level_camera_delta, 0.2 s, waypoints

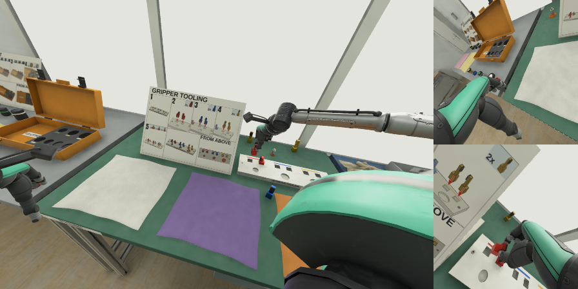R 214 353 500, 1 100 1, 9 -1 100, 3, tips 15 34 124, 16 59 126, 7 45 63, -10 43 56, -22 42 51. L -408 362 213, 0 100 0, 64 0 -77, 96, tips 15 12 123, 21 -106 124, 4 -106 125, -13 -107 122, -28 -104 102. Base. Head -40 29. Camera 1275, 6 58 81, 99 -11 0

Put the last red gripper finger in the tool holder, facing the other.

R490512500502514501497t502517494i503483494m500500500r500500500l501500500 L500500500 B500500500
